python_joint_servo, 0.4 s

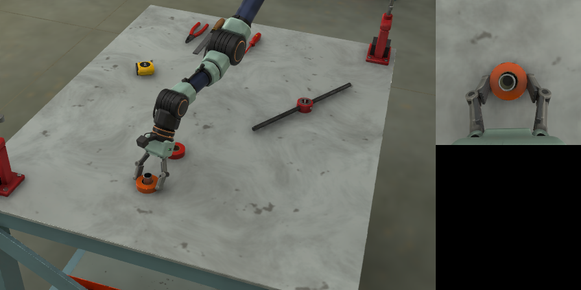R joints -76 51 38 0 -56 0, 170 703 17, 12 52 -85, 97 -23 0, 64. Torso joints 330. Base. Camera -333 1825 1097, 21 -76 -61, -96 -29 4
arm.servo_j([-1.333, 0.883, 0.658, 0.001, -0.982, -0.006])
arm.gripper.move(0.064)
torso.move(0.330)
base.move(0.000, 0.000, 0.000)

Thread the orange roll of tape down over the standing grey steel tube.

arm.servo_j([-1.333, 0.882, 0.655, 0.002, -0.979, -0.006])
arm.gripper.move(0.086)
